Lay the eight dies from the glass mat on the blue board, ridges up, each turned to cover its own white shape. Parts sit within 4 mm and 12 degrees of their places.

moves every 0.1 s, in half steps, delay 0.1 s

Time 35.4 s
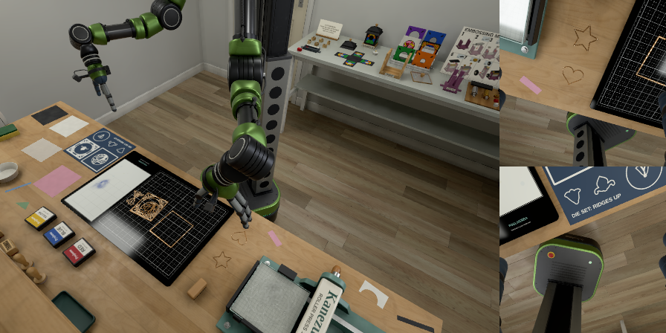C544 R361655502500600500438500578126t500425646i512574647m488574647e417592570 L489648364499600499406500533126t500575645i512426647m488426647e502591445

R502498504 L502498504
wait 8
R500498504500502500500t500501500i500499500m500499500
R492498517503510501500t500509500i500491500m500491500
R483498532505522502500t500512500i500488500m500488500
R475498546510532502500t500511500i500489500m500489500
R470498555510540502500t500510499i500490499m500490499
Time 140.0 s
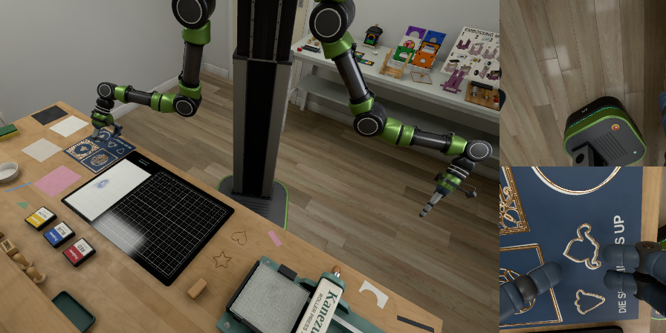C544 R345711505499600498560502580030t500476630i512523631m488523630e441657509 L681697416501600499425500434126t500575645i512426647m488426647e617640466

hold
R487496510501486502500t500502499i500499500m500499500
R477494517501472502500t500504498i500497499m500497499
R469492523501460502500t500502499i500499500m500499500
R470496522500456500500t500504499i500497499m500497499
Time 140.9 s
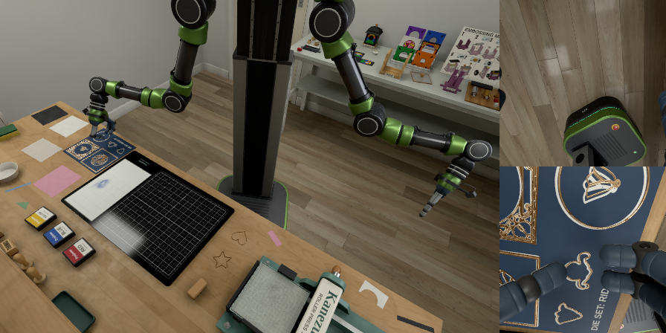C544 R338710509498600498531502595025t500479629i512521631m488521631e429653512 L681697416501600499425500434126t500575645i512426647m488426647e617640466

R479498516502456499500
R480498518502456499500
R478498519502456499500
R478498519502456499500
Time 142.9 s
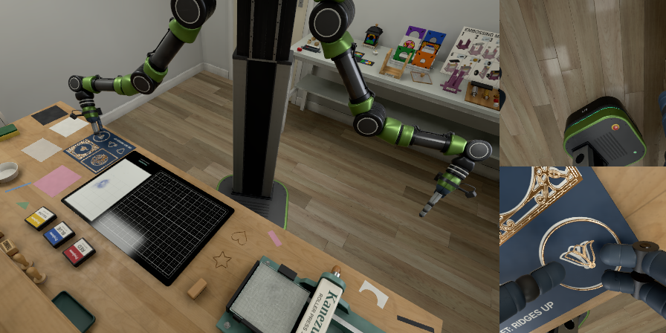C544 R327714518501600498459502591026t500478629i512521631m488521631e400637518 L681697416501600499425500434126t500575645i512426647m488426647e617640466

R500526500
hold
hold
hold
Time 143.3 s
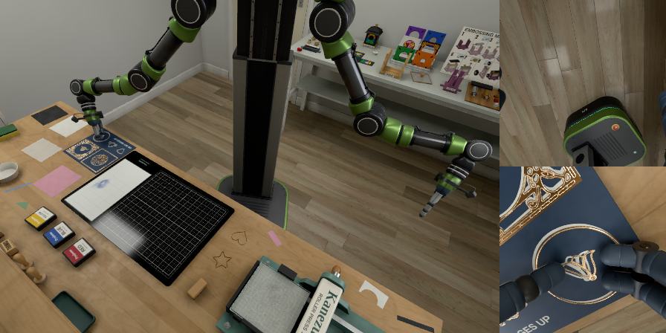C544 R326718518501600498459503591026t500478629i512521631m488521631e398636519 L681697416501600499425500434126t500575645i512426647m488426647e617640466

Rt500500501
Rm500499500
Rt500504501i500495500m500495500
hold
Rt500504500m500495500
Rt500505500i500495500m500495500
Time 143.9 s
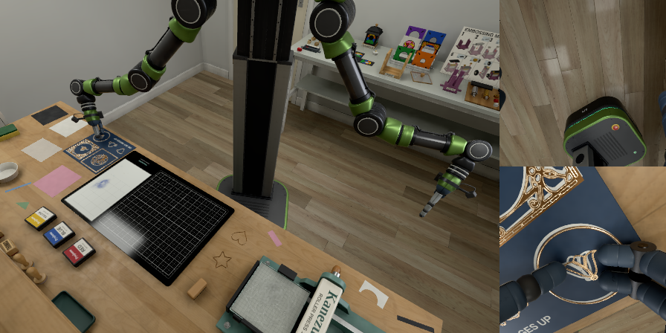C544 R327718518501600497459503591022t500480629i512518631m488518631e398636519 L681697416501600499425500434126t500575645i512426647m488426647e617640466

Ri500495500m500495500
Ri500495500m500495500
R500508504t500501499i500500499m500499499
Rt500504498i500499498m500498498
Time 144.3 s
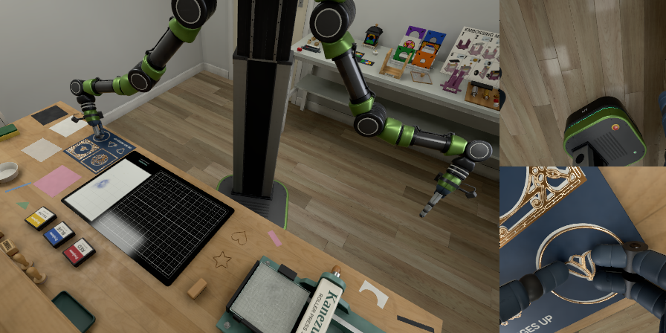C544 R327718518501600497459503591017t500481630i512514631m488514631e398636519 L682697416501600499425500434126t500575645i512426647m488426647e617640466

Rt500506497i500497498m500496498
Rt500507497m500496498
R500500504
R500490504
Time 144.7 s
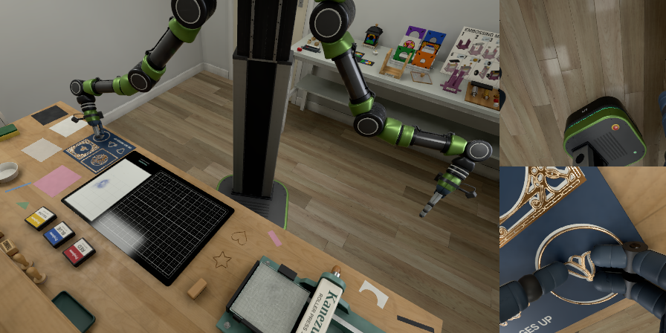C544 R327718518501600497459503591017t500480629i512514630m488515630e398636519 L681697415501600499425500434126t500575645i512426647m488426647e617640466

R500484504
hold
hold
hold
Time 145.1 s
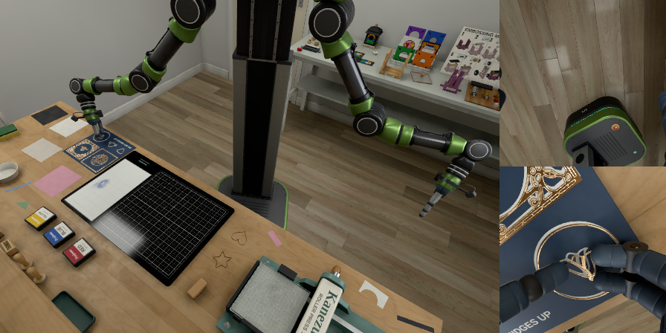C544 R326716518501600498459503591017t500481629i512515631m488515631e399637519 L681697416501600499425500434126t500575645i512426647m488426647e617640466

R500498500
hold
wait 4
R503498501
hold
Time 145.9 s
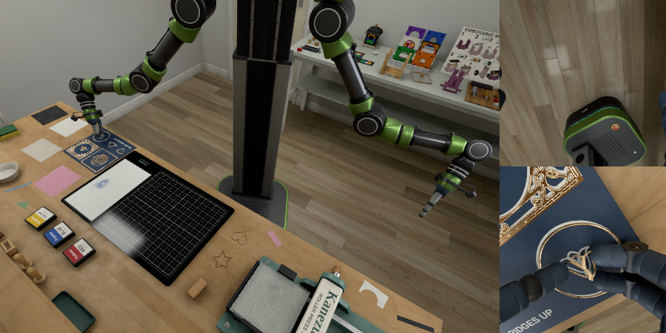C544 R326716518501600498459503591017t500481629i512515631m488515631e400637519 L681697416501600499425500434126t500575645i512426647m488426647e617640466

hold
hold
R501504497500496500500
R502508495500492500500
R502510495
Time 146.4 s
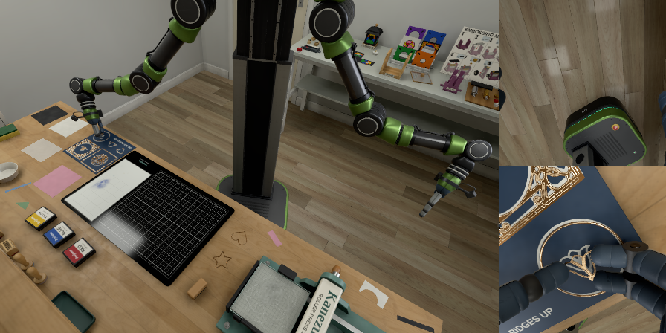C544 R327716518501600498458503591017t500481629i512515631m488515631e400637519 L681697416501600499425500434126t500575645i512426647m488426647e617640466

R501510497
hold
hold
hold
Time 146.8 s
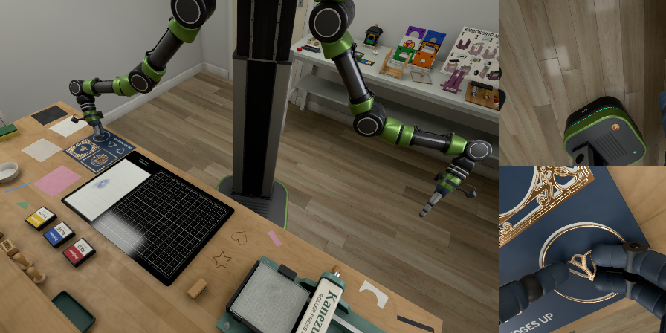C544 R327718517501600498456503590017t500481629i512515631m488515631e399636518 L681697416501600499425500434126t500575645i512426647m488426647e617640466

R501500502t500505498i500497498m500496498
Rt500502499i500499499m500499499
Rt500499500i500501500m500501500
Rt500498500i500502500m500502500
Rt500496500i500503500m500503500
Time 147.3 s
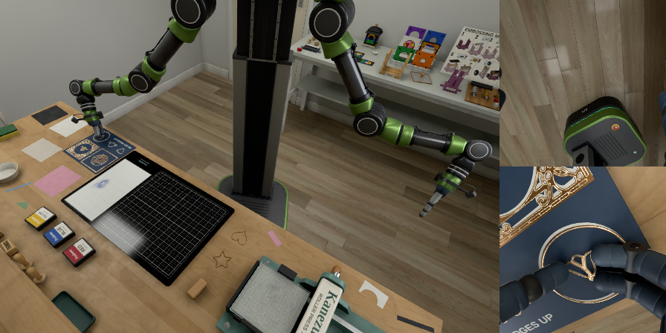C544 R327718517501600498456503590018t500481629i512515631m488515630e399636518 L681697416501600499425500434126t500575645i512426647m488426647e617640466

Rt500498500i500505500m500505500
hold
hold
R501498502
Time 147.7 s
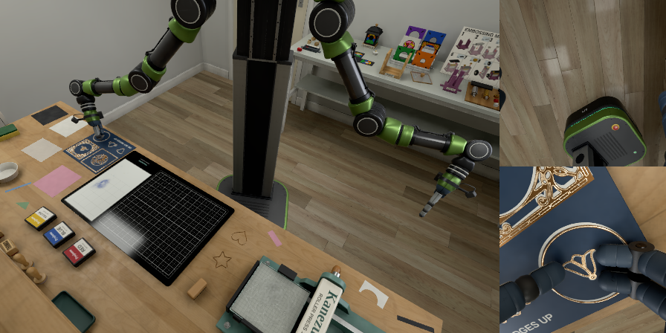C544 R327718517501600498456503590025t500478629i512520631m488520631e399636518 L681697416501600499425500434126t500575645i512426647m488426647e617640466

R501490502t500500501
R501480502
R501466502
R501458502
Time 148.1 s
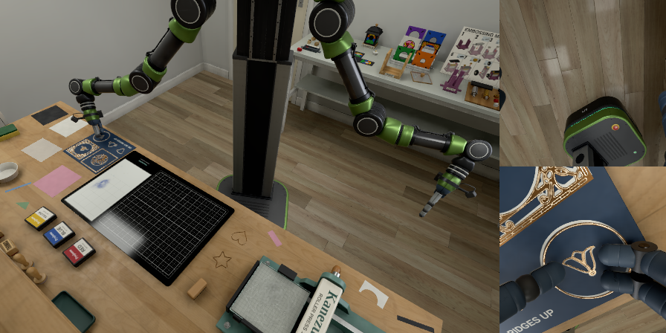C544 R327716517501600498456503590025t500478630i512520631m488521631e400637518 L681697416501600499425500434126t500575645i512426647m488426647e617640466

R501466502
hold
hold
hold
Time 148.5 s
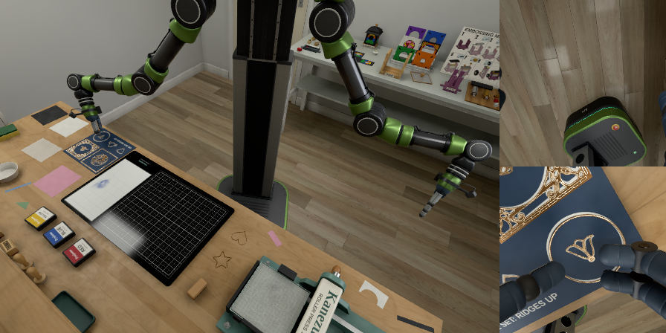C544 R327711517501600498456503590025t500478630i512520631m488521631e401638518 L681697416501600499425500434126t500575645i512426647m488426647e617640466

R498500501
hold
hold
R481472487499506507500t500492500i500509500m500508500
R462444473498514516500t500484507i500517507m500517507
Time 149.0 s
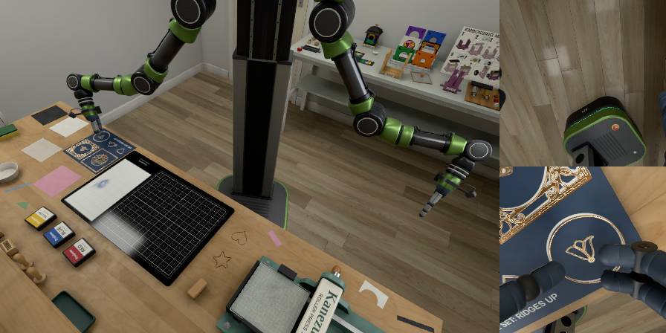C544 R327711517501600498456503590025t500478630i512520631m488521631e401638518 L681697416501600499425500434126t500575645i512426647m488426647e617640466

R448422462496520521500t500482511i500518511m500518511
R444416459495524524500i500513510m500513510
R442416458495524524500t500493506i500507506m500507506
R444416457495524524500
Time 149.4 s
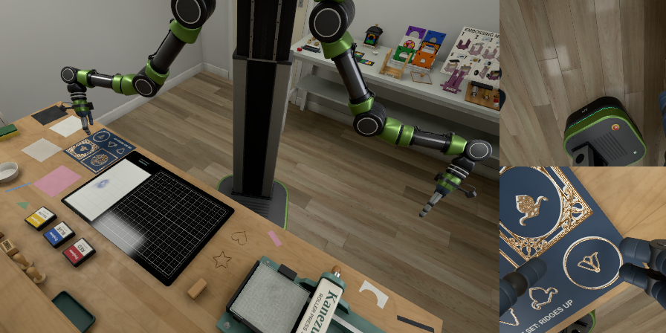C544 R318698511488599497467499594063t500460640i512539641m488539641e403640515 L681697416501600499425500434126t500575645i512426647m488426647e617640466

R442416458495522524500t500499501
R442418458495522522500
R443418460495522522500
R447422460496522521500
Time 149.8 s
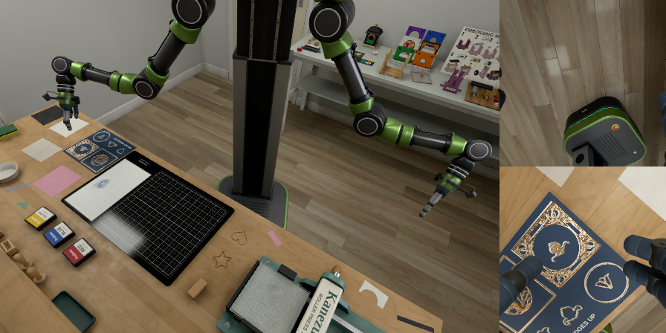C544 R309685504476597497479498598066t500458642i512541643m488541643e403640513 L681697416501600499425500434126t500575645i512426647m488426647e617640466

R464444473497516517500
hold
hold
hold
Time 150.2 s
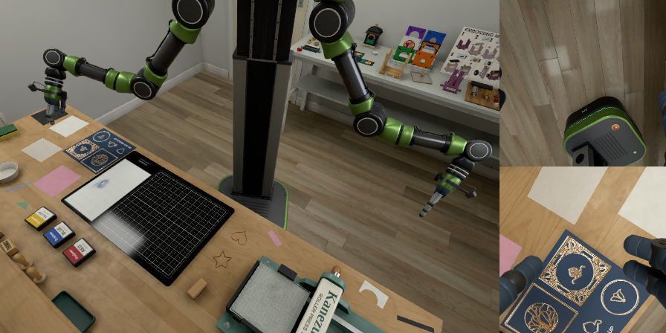C544 R301675499466594498489498599066t500458642i512541643m488541643e402640511 L681697415501600499425500434126t500575645i512426647m488426647e617640466

hold
hold
hold
hold
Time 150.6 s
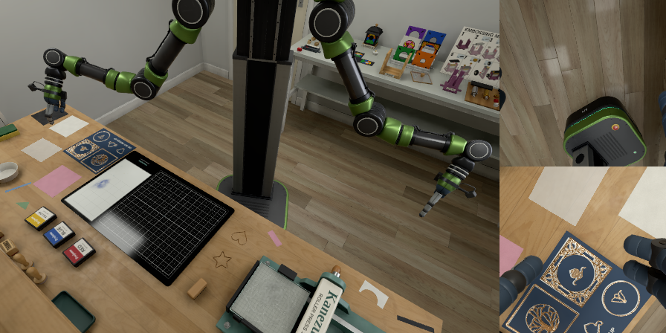C544 R301675499466594498489498599066t500458642i512541643m488541643e402640511 L681697416501600499425500434126t500575645i512426647m488426647e617640466

hold
hold
hold
hold
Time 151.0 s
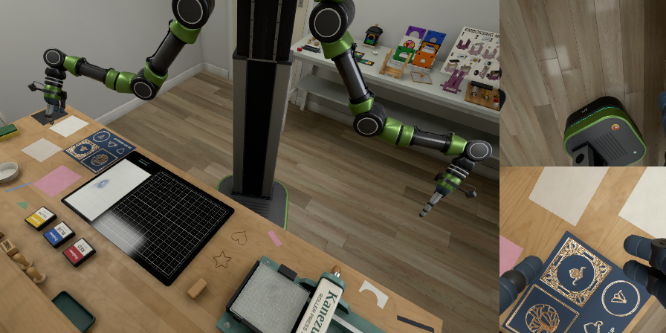C544 R301675499466594498489498599066t500458642i512541643m488541643e402640511 L681697416501600499425500434126t500575645i512426647m488426647e617640466

done
